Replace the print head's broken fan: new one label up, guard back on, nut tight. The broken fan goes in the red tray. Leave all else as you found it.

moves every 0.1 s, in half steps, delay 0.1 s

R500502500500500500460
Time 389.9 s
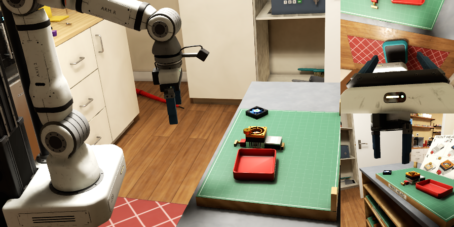C524 R486626530500600500490500400110e400543553

R508504501500512500460
R518504503500532500460
R535508507500558500460
R551508512500584500460
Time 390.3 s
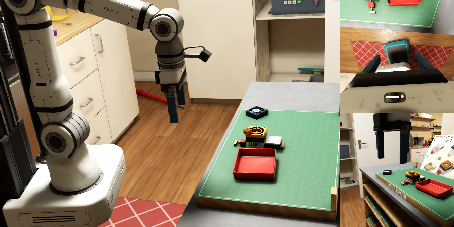C524 R490626530500600500469500405089e403543552

R562510514500602500460
R564512514500608498460
R564512514500610498463
R564510514500610498500
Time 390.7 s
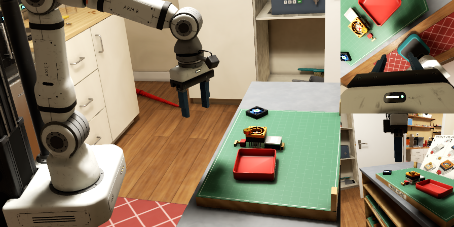C524 R502628533500600500413500451053e415543550

R564510514500610498500
R564512514500610498500
R565512512500610498500
R565510512500610500500
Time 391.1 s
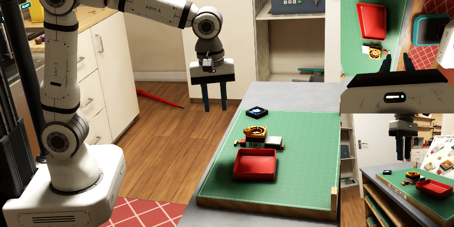C524 R516630536500600500403500526034e427546549

R564510514500610500500
R564512514500610498500
R561524514500604498500
R555536512500596498500
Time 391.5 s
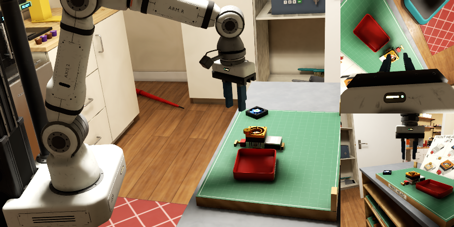C524 R529633539500600500448500586034e440549548

R541542510500570498500
R522538504500538498500
R506526501500514500500
R500512500500504500500
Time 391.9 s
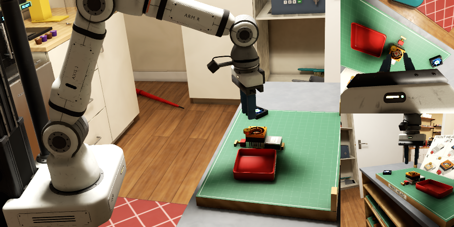C524 R534640540500600500480500598034e446552548

hold
hold
hold
hold
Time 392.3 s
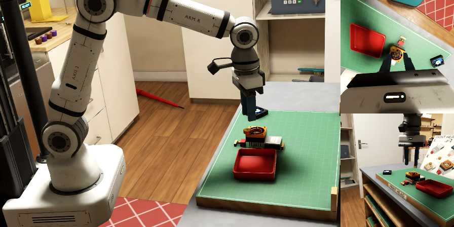C524 R534640541500600500480500598034e446552548

hold
hold
hold
R500504500
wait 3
R495512495500504500500
R492522490500508500500
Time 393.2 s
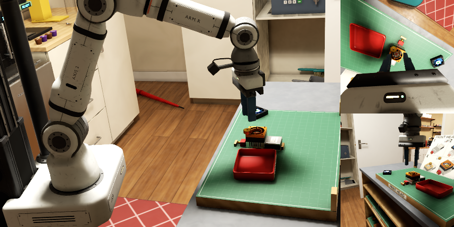C524 R534640540500600500480500598034e446552548

R489532484500514500500
R487536483500514500500
R492534488500510500500
R497528495
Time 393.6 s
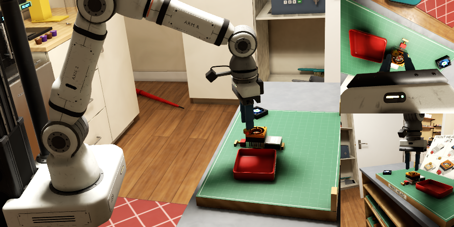C524 R532646537500600500489500599034e447553547

R500522500
R500518500
hold
hold
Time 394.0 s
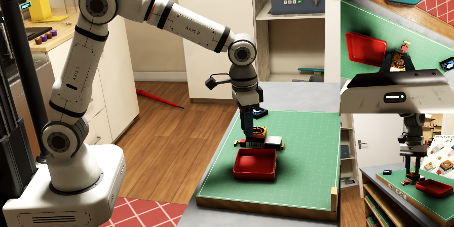C524 R532650537500600500490500599034e448553547

hold
R498502500500500500466
hold
hold
hold
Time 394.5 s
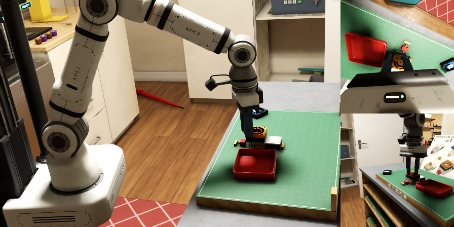C524 R532650537500600500490500599019e448553547

hold
hold
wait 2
R500502500500454500500
R500502500500408500500
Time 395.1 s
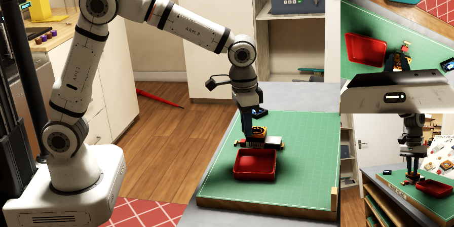C524 R532650537500600500488500599018e448553547

R500502500500384500500
R500502500500382500500
R500502502500382500500
R500502502500382500500
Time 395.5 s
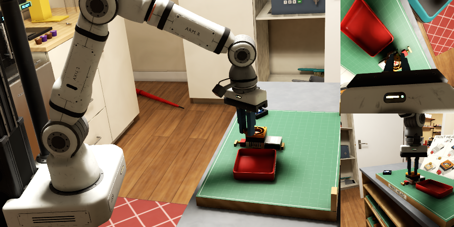C524 R532650537500600500420500560018e448553547

R500502502500382500500
R500502500500382500500
R500502500500382500500
R500502500500382500500
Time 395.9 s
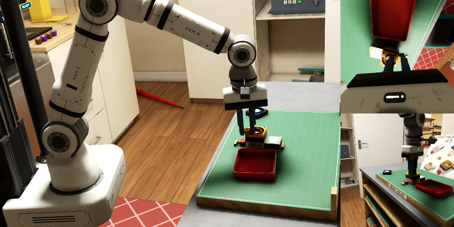C524 R532650537500600500402500481018e448553547

R500502500500382500500
R500502500498382500500
R498502500498382500500
R498502500500382500500
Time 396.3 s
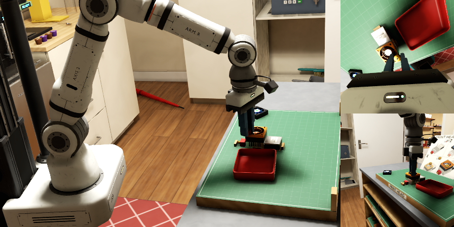C524 R532650537500600500449500414018e448553547

R498502500500382502500
R498502500498382502500
R498502500498382502500
R498502500498382500500
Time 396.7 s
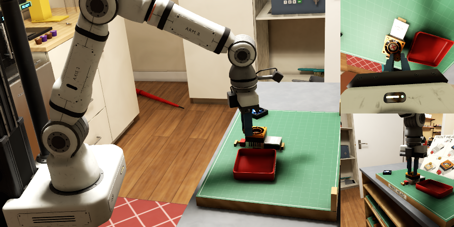C524 R532650537500600500529500404018e448553547

R498502498498382500500
R498502498498382500500
R498502498498382500500
R500502498498382500500
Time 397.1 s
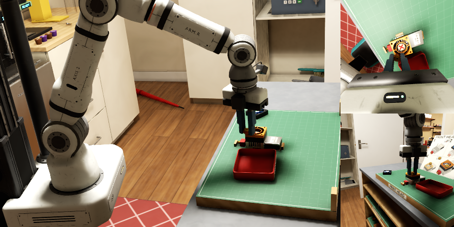C524 R532650537500600501590500457018e448553547

R500502498498382500500
R500502498498382500500
R500502498498382500500
R500502498498382500500
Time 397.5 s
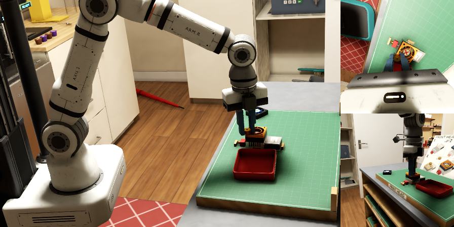C524 R532650537500600501592500538018e448553547

R500502498498382500500
R502502498500388500510
R502502498500428500507
R502502500500470500500
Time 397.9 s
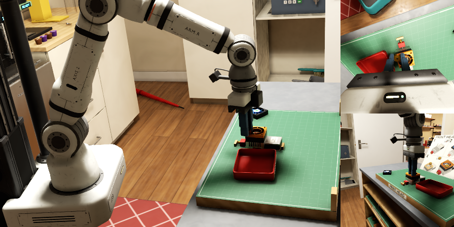C524 R532650537500600500538500593019e448553547

R500502500
R498500500500508500500
R498502500500548500500
R500502500500590500500
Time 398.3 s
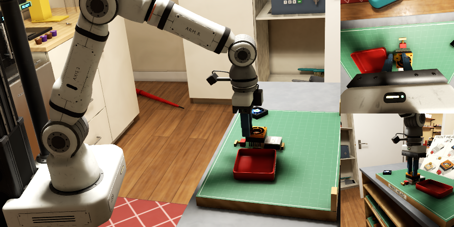C524 R532650537500600500537500593025e448553547

R500502500500612500500
R500502500500618500500
R500502500500618500500
R500502500500618500500
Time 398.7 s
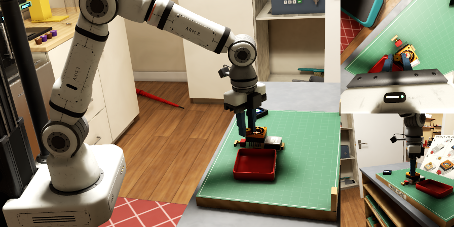C524 R532650537500600500592500540025e448553547

R500502500500618500500
R498502500500618500500
R500502500500618500500
R500502500500618500500
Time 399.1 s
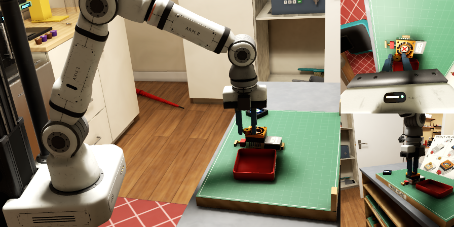C524 R532650537500600500591500459025e448553547

R500502500500618500500
R500502502500618500500
R500502500500618500500
R500502500500618500500
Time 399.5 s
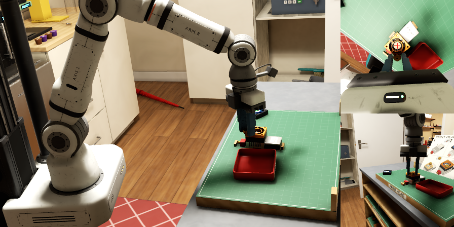C524 R532650537500600500530500405025e448553547

R498502500500618500500
R500502500500618500500
R500502500500618500500
R500502500500618498500
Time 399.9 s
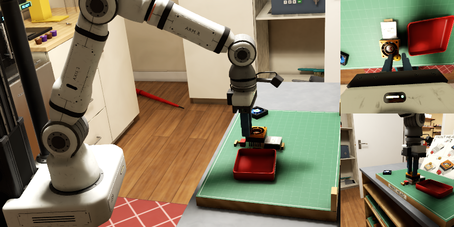C524 R532650537500600500450500414025e448553547

R498502500500618498500
R498502500500618500500
R500502500500618500500
R502502500500618500500
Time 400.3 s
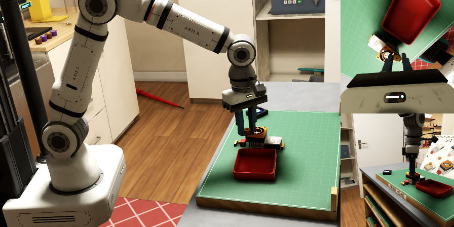C524 R532650537500600500402500479025e448553547

R500502500500618498500
R500502500500618498500
R500502500500618498500
R500502500500618500500
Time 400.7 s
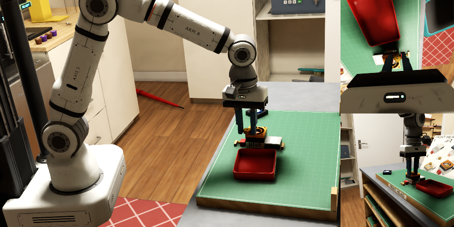C524 R532650537500600500419500559025e448553547

R500502500500618500500
R500502500500610500500
R498502500500572500500
hold
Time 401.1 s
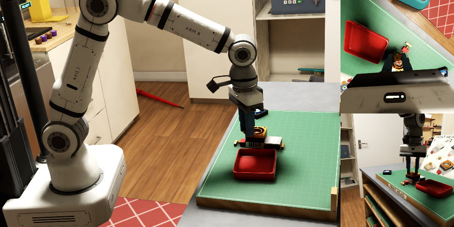C524 R532650537500600500484500599025e448553547

hold
R500502502500500498475
hold
R500502500500500500500
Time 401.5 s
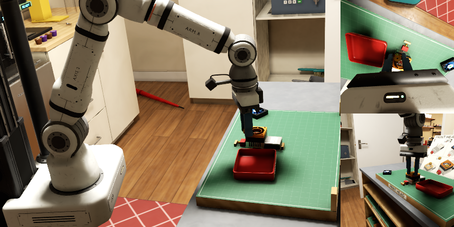C524 R532650537500600500490500600025e448553547

hold
hold
hold
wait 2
R500502500500454500500
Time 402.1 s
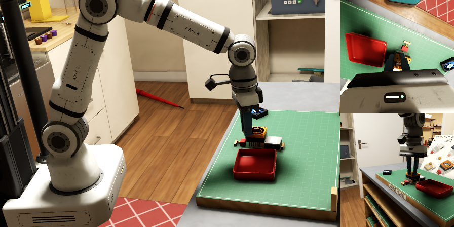C524 R532650537500600500490500599018e448553547

R500502500500406500500
R500502500500384500500
R500502500500382500500
R500502500500382500500
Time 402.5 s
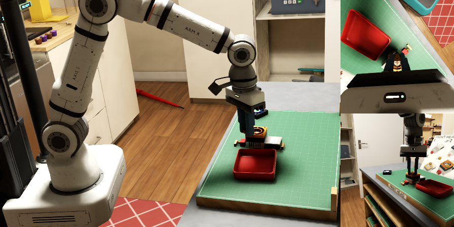C524 R532650537500600500434500575018e448553547

R500502500500382500500
R500502502500382500500
R500502502498382500500
R500502502498382500500
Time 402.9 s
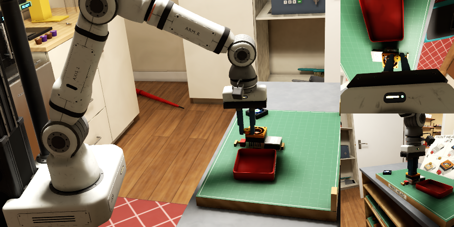C524 R532650537500600500400500501018e448553547

R500502500500382500500
R500502500500382502500
R500502500500382500500
R498502500500382500500
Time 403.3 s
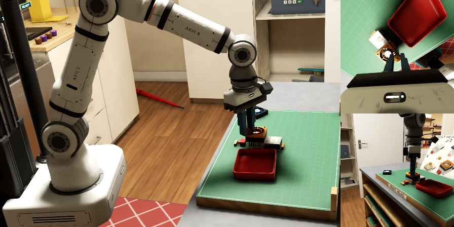C524 R532650537500600500432500427018e448553547

R498502500500382500500
R498502500498382500500
R500502500498382500500
R500502500498382500500
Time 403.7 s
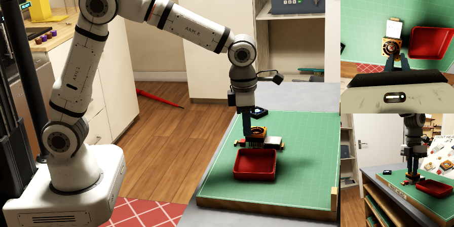C524 R532650537500600500509500400018e448553547

R498502500498382500500
R498502500498382500500
R498502500498382500500
R500502498498382500500
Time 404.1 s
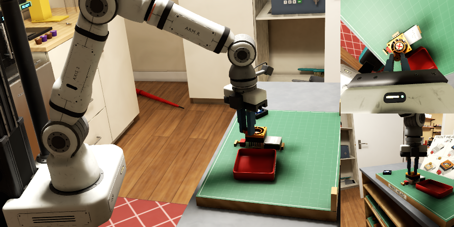C524 R532650537500600501580500439018e448553547

R500502498498382500500
R500502498498382500500
R500502498498382500500
R500502498498382500500
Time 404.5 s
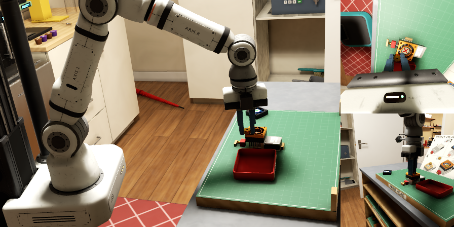C524 R532650537500600500598500518018e448553547

R500502498498382500500
R500502498500382500500
R500502498500388500510
R502502500500428500507
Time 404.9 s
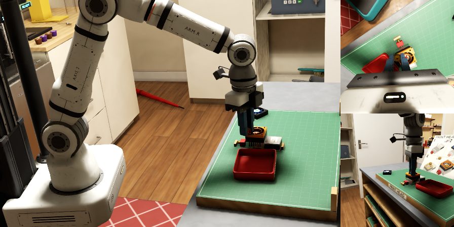C524 R532650537500600501553500585018e448553547

R502502500498470500500
R500502500
R498502500500508500500
R498502500500548500500
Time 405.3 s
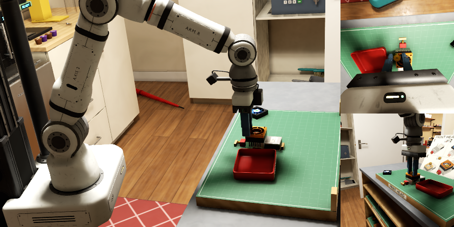C524 R532650537500600500532500595025e448553547

R500502500500590500500
R500502500500614500500
R500502500500618500500
R500502500500618500500
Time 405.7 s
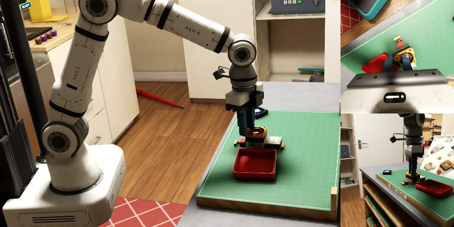C524 R532650537500600500582500558025e448553547

R500502500500618498500
R500502500500618498500
R500502500500618500500
R500502500500618500500
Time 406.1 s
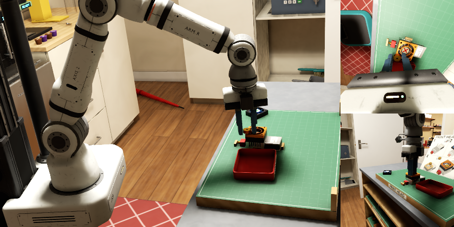C524 R532650537500600500598500478025e448553547

R500502500500618500500
R498502500500618500500
R500502500500618500500
R500502500500618500500
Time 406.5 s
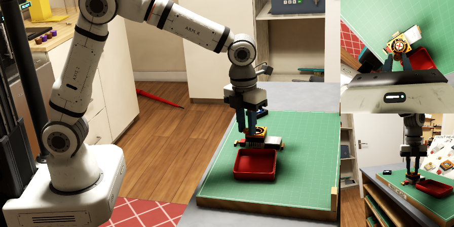C524 R532650537500600500549500413025e448553547

R500502500500618498500
R500502500500618498500
R500502500500618500500
R500502500502618500500
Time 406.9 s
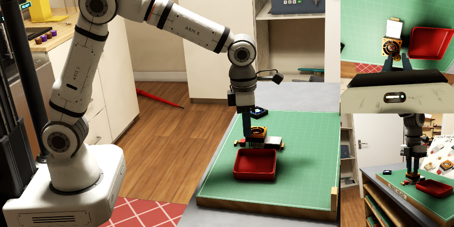C524 R532650537500600500468500405025e448553547

R500502500502618500500
R498502500500618498500
R500502500500618500500
R500502502500618500500
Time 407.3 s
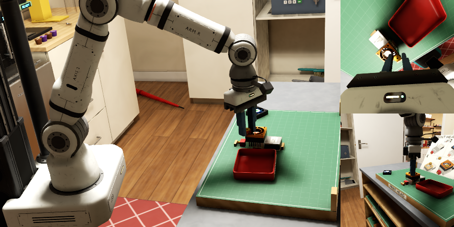C524 R532650537500600500408500460025e448553547

R500502500500618500500
R498502500500616498500
R498502500500618498500
R500502500500618500500
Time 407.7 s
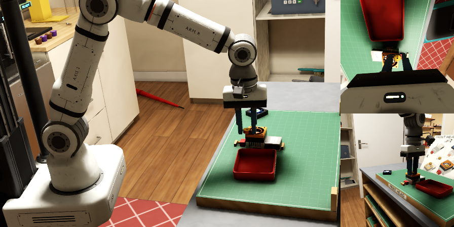C524 R532650537500600500408500540025e448553547

R502502500500618500500
R500502500500618500500
R498502500500610500500
R500502500500572500500
